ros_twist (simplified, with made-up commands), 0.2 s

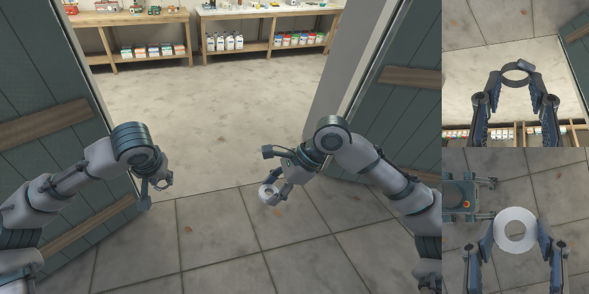R 465 -132 1123, -1 44 -90, 100 3 0, 51. L 502 169 1125, 35 1 -94, -1 100 0, 34. Base. Head 0 42. Camera 130 2 1594, 74 0 -68, 0 -100 0

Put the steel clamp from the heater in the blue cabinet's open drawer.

right_twist: {linear: {x: -0.001, y: -0.003, z: 0.000}, angular: {x: 0.00, y: 0.00, z: 0.00}}
right_gripper: {position: 0.041}
left_twist: {linear: {x: -0.001, y: -0.003, z: 0.001}, angular: {x: 0.00, y: 0.00, z: 0.00}}
left_gripper: {position: 0.026}
cmd_vel: {linear: {x: 0.326, y: 0.023}, angular: {z: -0.13}}
head: {pan: 0.00, tilt: 0.00}
